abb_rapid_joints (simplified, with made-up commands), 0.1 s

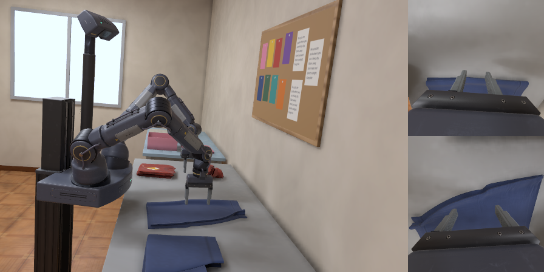R joints -2 59 22 86 -49 55 -56, 518 -57 103, 0 0 -100, -96 -27 0, 89. L joints 14 31 9 107 -35 46 -55, 443 267 151, 0 0 -100, 96 27 0, 44. Torso joints 585. Base. Camera 595 -1512 642, -5 99 -16, 99 7 10
T_ROB_R: MoveAbsJ [-2.1,58.5,21.8,85.7,-48.7,55.0,-56.0], v10, fine, tool0;
T_ROB_R: g_MoveTo 89.0;
T_ROB_L: MoveAbsJ [13.9,31.1,8.7,106.8,-34.9,45.7,-55.5], v10, fine, tool0;
T_ROB_L: g_MoveTo 43.7;
Set_torso [584.9];
Set_base [0.0,0.0,0.0];

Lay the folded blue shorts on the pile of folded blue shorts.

T_ROB_R: MoveAbsJ [-2.4,58.6,21.7,86.0,-48.7,54.8,-55.4], v20, fine, tool0;
T_ROB_R: g_MoveTo 79.0;
T_ROB_L: MoveAbsJ [11.9,32.7,9.3,107.0,-36.2,45.3,-51.6], v100, fine, tool0;
Set_torso [584.1];
Set_base [-0.2,0.1,0.0];
